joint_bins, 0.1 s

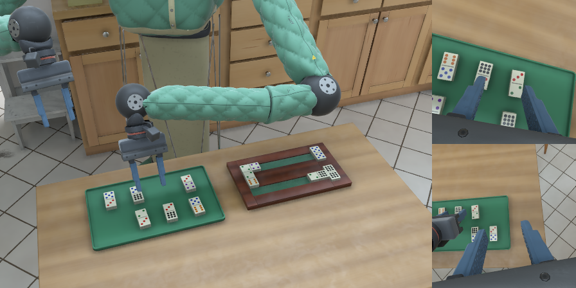R joints 53 44 -49 124 -125 88 33, 730 -134 1154, 47 27 -84, 50 -86 0, 47. L joints 53 31 -71 113 -152 103 92, 737 62 966, 48 21 -85, 40 -92 0, 51. Torso joints 811. Camera 1547 275 1809, -76 -5 -65, -7 100 1

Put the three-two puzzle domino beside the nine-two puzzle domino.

127 132 130 127 131 126 125 108 135 127 117 123 132 121 135 109 128
